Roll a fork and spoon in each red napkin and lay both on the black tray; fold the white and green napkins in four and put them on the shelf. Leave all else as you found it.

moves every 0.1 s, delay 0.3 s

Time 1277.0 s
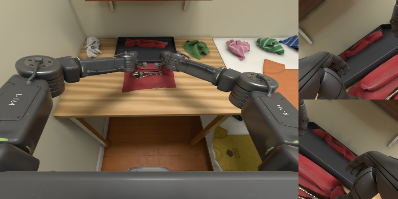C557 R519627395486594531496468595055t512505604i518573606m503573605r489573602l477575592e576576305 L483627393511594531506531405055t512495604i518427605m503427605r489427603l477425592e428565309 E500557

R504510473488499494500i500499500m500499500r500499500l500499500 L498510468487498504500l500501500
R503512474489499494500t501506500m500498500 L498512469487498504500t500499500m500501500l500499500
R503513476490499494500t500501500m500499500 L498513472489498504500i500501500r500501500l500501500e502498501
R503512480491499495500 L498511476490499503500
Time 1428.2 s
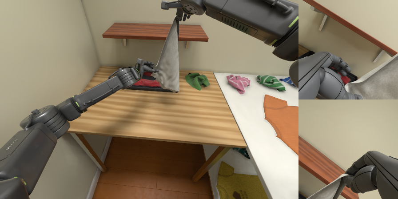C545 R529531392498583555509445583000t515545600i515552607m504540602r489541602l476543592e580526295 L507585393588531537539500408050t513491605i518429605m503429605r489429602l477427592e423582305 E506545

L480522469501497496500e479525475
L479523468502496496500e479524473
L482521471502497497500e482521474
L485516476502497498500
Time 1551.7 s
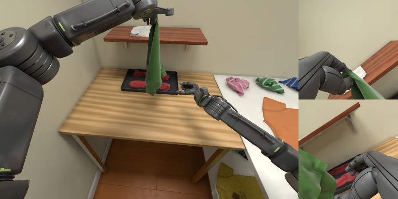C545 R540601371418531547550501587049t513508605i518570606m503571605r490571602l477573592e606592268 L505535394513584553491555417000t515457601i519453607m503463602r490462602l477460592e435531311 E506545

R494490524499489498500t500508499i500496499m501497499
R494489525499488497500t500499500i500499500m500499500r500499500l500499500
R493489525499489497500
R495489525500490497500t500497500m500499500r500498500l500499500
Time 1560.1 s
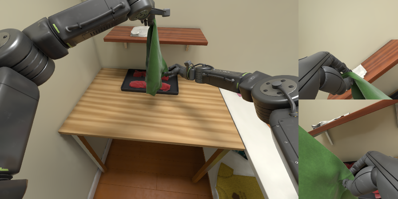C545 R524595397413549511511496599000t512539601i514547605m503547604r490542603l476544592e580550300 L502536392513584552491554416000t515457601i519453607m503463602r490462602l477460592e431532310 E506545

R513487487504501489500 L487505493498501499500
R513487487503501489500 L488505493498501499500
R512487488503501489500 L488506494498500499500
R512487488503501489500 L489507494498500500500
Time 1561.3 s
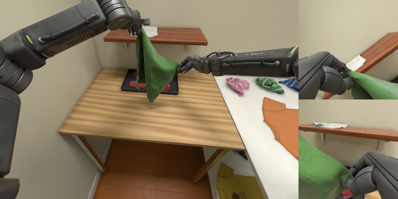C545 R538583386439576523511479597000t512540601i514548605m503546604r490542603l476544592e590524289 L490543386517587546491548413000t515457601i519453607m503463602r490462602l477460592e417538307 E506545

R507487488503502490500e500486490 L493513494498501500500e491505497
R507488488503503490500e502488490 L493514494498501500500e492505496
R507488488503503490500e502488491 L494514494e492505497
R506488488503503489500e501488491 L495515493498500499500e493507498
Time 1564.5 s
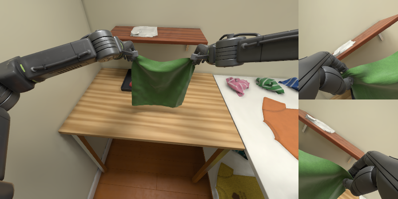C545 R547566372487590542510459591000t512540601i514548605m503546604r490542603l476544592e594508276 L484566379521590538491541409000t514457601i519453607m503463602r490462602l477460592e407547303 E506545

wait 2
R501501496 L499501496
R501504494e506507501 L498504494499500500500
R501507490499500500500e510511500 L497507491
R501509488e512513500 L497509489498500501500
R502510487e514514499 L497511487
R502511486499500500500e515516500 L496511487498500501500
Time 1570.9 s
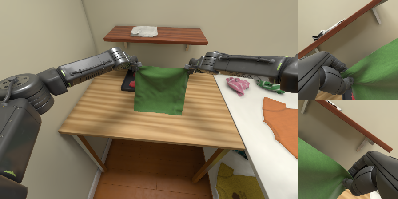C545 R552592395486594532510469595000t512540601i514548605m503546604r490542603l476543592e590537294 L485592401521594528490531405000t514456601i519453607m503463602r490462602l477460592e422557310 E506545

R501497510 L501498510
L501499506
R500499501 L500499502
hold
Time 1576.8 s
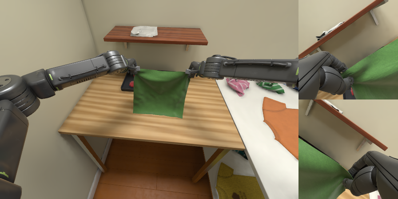C545 R550591383486594532510469595000t512540601i514548605m503546604r490542603l476543592e597533288 L483591390520594529490531405000t514456601i519453607m503463602r490462602l477460592e413555306 E506545

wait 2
R500504501 L500504501
R501509504 L500510504
R501515508 L501516508
R502519510 L501519510
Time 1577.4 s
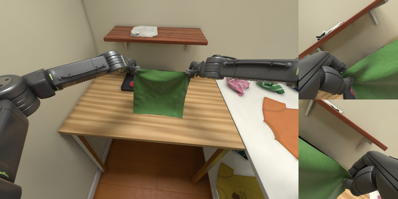C545 R550591383486594532510469595000t512540601i514548605m503546604r490542603l476543592e597533289 L483591390520594529490531405000t514456601i519453607m503463602r490462602l477460592e413556307 E506545

R501520512500500501500 L501520511
R501521512 L501520512
R501519513 L501519513
R502519514501500500500 L502519514
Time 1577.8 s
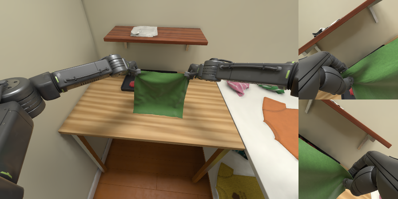C545 R551596386486594532510469595000t512540601i514548605m503546604r490542603l476543592e596536290 L484596393520594528490531405000t514456601i519453607m503463602r490462602l477460592e415558307 E506545

R502520516 L501519516501499500500e518508506
R502521517502500500500 L502521517502500500500e520508507
R502520519503500500500e481520512 L502520519503500500500
R502520519503500499500 L502520520503500500500
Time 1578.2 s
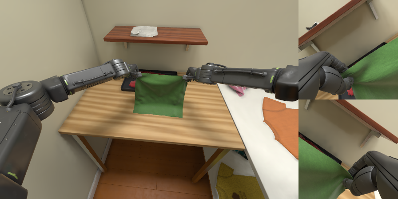C545 R551604392486594532510469595000t512540601i514548605m503546604r490542603l476543592e592543295 L484604399520594528490531405000t514456601i519453607m503463602r490462602l477460592e421562309 E506545

R502519520503500499500 L502519520503500500500
R501519519503500499500 L502519518503499500500
R502517517503500500500 L502517517503499500500
R502515515503500500500 L502515515503499499500
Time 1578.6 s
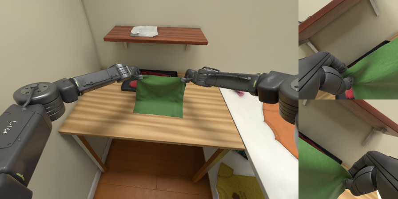C545 R552612399486593535509467594000t512540601i514548605m503546604r490542603l476543592e585550298 L485612406520593531490534406000t514456601i519453607m503463602r490462602l477460592e428565311 E506545

R502512512503500500500 L501512513
R501509509 L501509509502500500500
R500505505 L500506505
hold
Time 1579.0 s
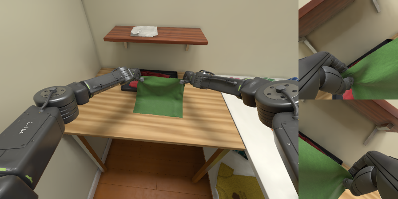C545 R553617406486592537509464593000t512540601i514548605m503546604r490542603l476543592e578557301 L485617413521592534491536407000t514457601i519453607m503463602r490462602l477460592e436569312 E506545

hold
hold
hold
hold
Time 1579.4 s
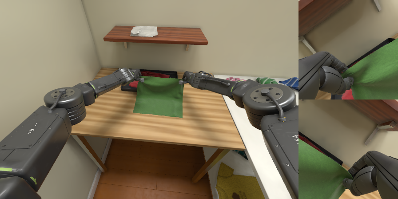C545 R553619408486591538509463592000t512540601i514548605m503546604r490542603l476543592e575559302 L486619415521591535491537408000t514457601i519453607m503463602r490462602l477460592e440570313 E506545

R500500495 L500498496
L500498495
hold
R500499496
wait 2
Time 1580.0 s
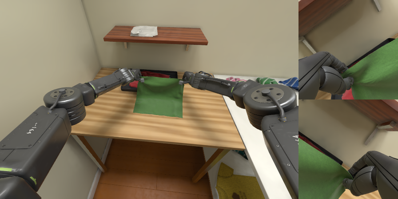C545 R553619407486591538509463592000t512540601i514548605m503546604r490542603l476543592e576559301 L486619414521592535491537408000t514457601i519453607m503463602r490462602l477460592e439570313 E506545

hold
R499501492 L499501493
R498503488501501500500 L498502489501500500500
R498505483502501499500 L498504484502500499500
R497505481 L498505482
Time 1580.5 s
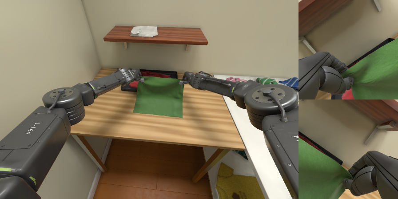C545 R553619407486591538509463592000t512540601i514548605m503546604r490542603l476543592e577559301 L486619414521592535491537408000t514457601i519453607m503463602r490462602l477460592e438570313 E506545

R497505479503500499500 L497507480503500499500
R497507478503500500500 L497507479
R497508478503500500500 L497508478503501500500
R497508478503500500500 L498508479503501500500
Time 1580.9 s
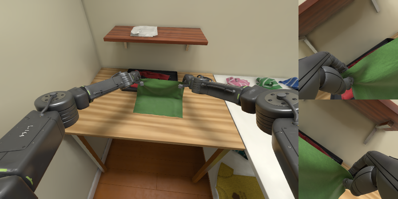C545 R552621402487591540510461592000t512540601i514548605m503546604r490542603l476543592e582561299 L485621410521591536491539408000t514457601i519453607m503463602r490462602l477460592e433572311 E506545

R497509480503500500500 L497509481503500499500
R497510481503500500500 L497511482503500499500
R497512482503500500500 L497512483
R497513482 L497513484503500500500
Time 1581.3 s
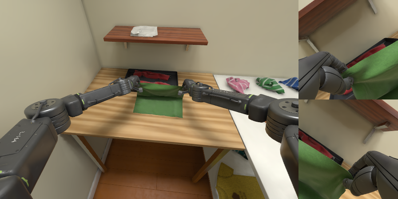C545 R551624394488589544510457590000t512540601i514548605m503546604r490542603l476543592e591566294 L484624402522589540491543410000t514457601i519453607m503463602r490462602l477460592e424578307 E506545

R497515482503500500500e505513493 L498515484503500500500e494513492
R497515482 L497516484503500500500
R497516483503500500500 L497517484503500499500
R497517484503499500500 L498516485503500499500
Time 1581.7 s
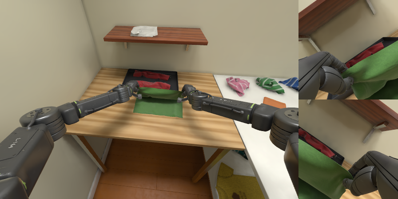C545 R550628389488588546510455589000t512540601i514548605m503546604r490542603l476543592e594570292 L483628398522588542491545411000t514457601i519453607m503463602r490462602l477460592e421582304 E506545

R497519484503499499500 L497519485503500499500
R497520484503500499500 L497520486503500500500
R497521484503500500500 L497522486503500500500
R497521485504500500500 L497521487504500500500
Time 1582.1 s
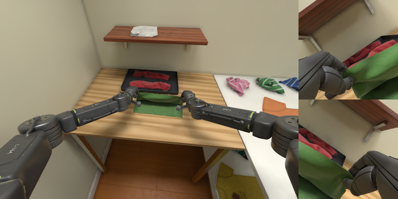C545 R549635383488586550509451587000t512540601i514548605m503546604r490542603l476543592e596576289 L482635392522586546491549413000t514457601i519453607m503463602r490462602l477460592e418589300 E506545

R497520487e497516494 L497520489
R497516489503500500500e496512497 L498516491503500499500
R498509493 L499510494
R499504496
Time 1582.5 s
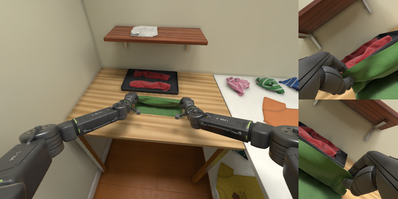C545 R548642379488584553509448585000t512540601i514548605m503546604r490542603l476543592e596582286 L481642388523584549491552415000t514457601i519453607m503463602r490462602l477460592e418595295 E506545

hold
hold
hold
hold
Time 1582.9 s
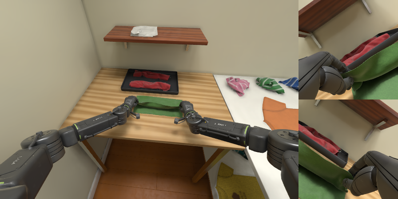C545 R548645377488583554509447584000t512540601i514548605m503546604r490542603l476543592e596584285 L481645387523583550491553416000t514457601i519453607m503463602r490462602l477460592e418598294 E506545

hold
R500499501 L500499500
L500499501
R500499501
hold
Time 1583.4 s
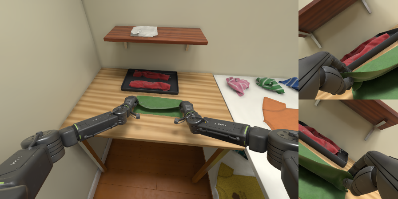C545 R548645377488583554509447584000t512540601i514548605m503546604r490542603l476543592e595584285 L481645387523583550491553416000t514457601i519453607m503463602r490462602l477460592e418598294 E506545

hold
hold
hold
R500501497 L499501497
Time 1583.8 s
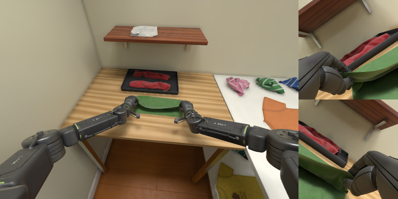C545 R548645378488583554509447584000t512540601i514548605m503546604r490542603l476543592e595584286 L481645387523583550491553416000t514457601i519453607m503463602r490462602l477460592e419597294 E506545

R500503495501500499500 L499503495
R500506493 L498505493501500501500
R499507492502500499500 L499506492502500501500
R499507492502500500500 L499507491
R499508492502500500500 L499507492502500500500e501505496
R499506493 L499506492
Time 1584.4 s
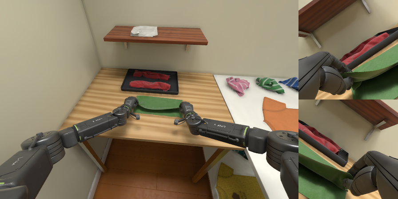C545 R548646377489583555509446584000t512540601i514548605m503546604r490542603l476543592e595585285 L481646386523583551491554416000t514457601i519453607m503463602r490462602l477460592e418598293 E506545

R499505494501500500500 L499505494
R499503495501500500500 L499503496501500500500
hold
hold
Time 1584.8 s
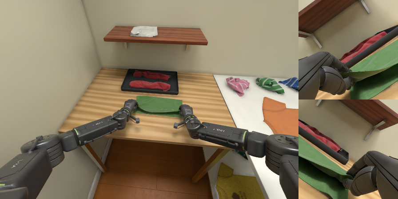C545 R547649374489582556509444583000t512540601i514548605m503546604r490542603l476543592e595588283 L480649384522582552491555417000t514457601i519453607m503463602r490462602l477460592e418600291 E506545

hold
R500499499499500500500 L500499498499500500500t502483490
R500499499498500500500t503513494i503487495m501496498r500502500l500502500 L500498498498500500500t501489494i497515493m500499500r500498500l499498500
R500498499497500500500t501500500i503494498m501500500r500505500l499505500 L500497498497500500500t499503501i498506497m500493502r500493500l499493501
R500497499497500500500t500490503i502501500m501504501r500507500l500506500 L499497499497500500500t499510503i499501498m499491503r500491501l500493500
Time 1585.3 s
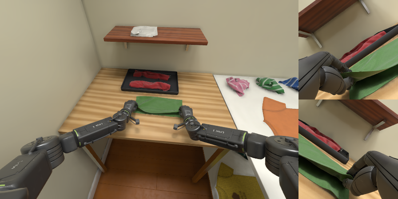C545 R547650374489582557509444582000t512540601i514548605m503546604r490542603l476543592e595588283 L480650383522582553491556417000t514457601i519453607m503463602r490462602l477460592e418601290 E506545

R500497498496500501500t499486503i500504500m500506501r500507499l500507500 L499497499497500500500t499518504i500496499m500488503r500487501l500491500
R500497498496500501500t499488503i500503500m500505501r500505500 L500497498496500500500t499518505i499501499m500488504r500495500l500495500
R500497498496500501500t500490501i500506500m500506500r500506500l500507500 L500497498495500500500t498520503i499496499m501484502r500493500l500493500
R499497498495500501500t500497500i500502500m500502500r500503500l501504500 L500497498495500500500t499506501i500498500m500494501r500498500l500496500
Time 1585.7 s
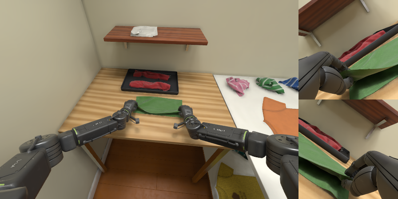C545 R547649373489584553509447585003t513533604i517549605m504549605r490548602l476549592e596587284 L480649383522584550491553415000t514462602i518450606m503457604r490453603l477453592e417599291 E506545

R499497498495500501500t500496500i500505500m500505500r500506500l501506500 L499497498495500501500t500505500i500493500m500494500r500493500l500493500
R499497497495499500500t500499500i500502500m500502500r500503500l501502500 L499498497495500501500t500499499i500497500m500500499r500497500l500496500
R500498497495499500500t500496500i500505500m500505500r500505500l500505500 L499497497495500501500t500503499i500494500m500497499r500494500l500494500
R500498497495500500500t500498500i500502500m500502500r500502500l500502500 L500498496495500500500t500501500i500498500m500499500r500498500l500497500
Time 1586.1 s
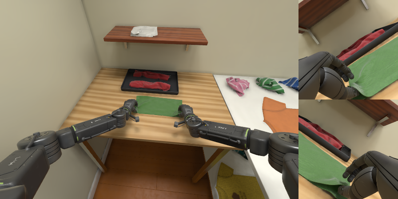C545 R547649373488586549510452587016t513525605i517553605m503553605r490553602l477555592e596585284 L480648383522586546491548413019t512477605i517448605m503445606r490448603l477446592e416597293 E506545

R500499495495500501500t500496500i500504500m500504500r500504500l500505500 L500499495495500500500t500504500i500496500m500496500r500496500l500495500
R500499493495500501500t500498500i500502500m500502500r500502500l500502500 L499499493495500500500l500497500
R500499490495500501500t500496500i500504500m500503500r500504500l500504500 L498499490495500501500t500503500i500496500m500496500r500496500l500497500
R500499487495500500500t500498500i500502500r500502500l500501500 L498499487495500501500l500498500
